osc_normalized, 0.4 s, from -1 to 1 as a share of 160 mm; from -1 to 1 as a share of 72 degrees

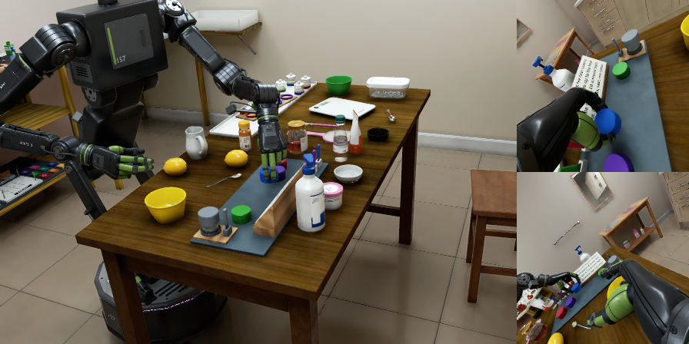R 379 -222 912, 41 88 -26, 90 -43 -1, 84, tips 15 -3 125, 24 95 127, 7 96 126, -10 40 66, -21 39 60. L 616 25 825, -1 1 -100, -73 69 1, 45, tips 15 -15 124, 24 -75 125, 6 -75 126, -10 -41 57, -21 -41 51. Base. Camera 1536 -994 1514, -61 65 -45, 75 65 -9

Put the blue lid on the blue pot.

[0.000, 0.000, 0.000, 0.000, 0.000, 0.000, -0.74, 0.000, 0.000, 0.000, 0.000, 0.000, 0.000, 0.000, 0.000, 0.000, 0.000, 0.000, 0.000, 0.000, 0.000, 0.000, 0.001, -0.001, 0.288, 0.000, -0.001, -0.007, 0.37, 0.000, 0.000, 0.000, 0.000, 0.000, 0.000, 0.000, 0.000, 0.000, -0.003, -0.009, -0.009, 0.000, 0.000, 0.000, 0.000, 0.000, 0.000]
